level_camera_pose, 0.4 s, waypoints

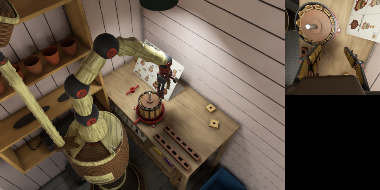R 84 1198 950, 2 100 1, 59 -2 81, 74. Base. Camera 1442, -4 79 61, 100 5 0
R521799487502600501559498581074 B500500500

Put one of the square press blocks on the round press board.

R549813489507600505595492531074 B501500500
